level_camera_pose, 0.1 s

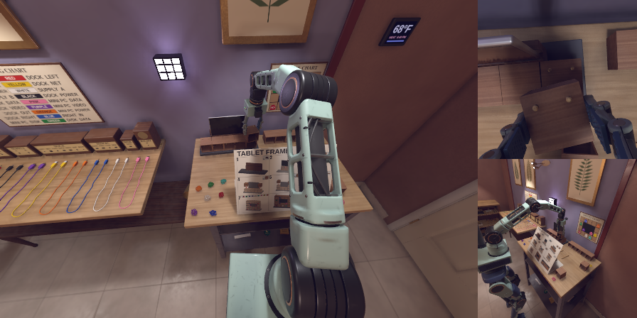R 70 544 701, -5 99 13, 95 1 31, 65. Base. Camera 706, 0 74 67, 100 0 0
R518636425495599513595501531065 B500500500

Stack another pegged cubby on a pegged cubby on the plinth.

R519637431498599514599500516057
